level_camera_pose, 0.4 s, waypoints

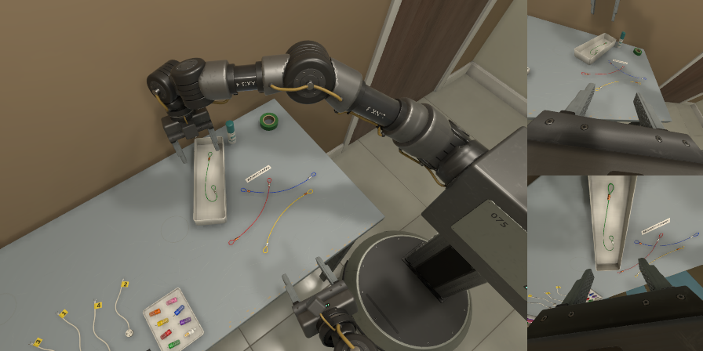R -177 749 484, 18 94 -28, 92 -6 39, 80. L 76 728 165, -33 47 82, 90 -11 43, 70. Camera 920, -1 88 48, 100 1 0
R456687371518594472592494539080 L519682291467547582590489543070

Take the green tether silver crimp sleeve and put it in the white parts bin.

done
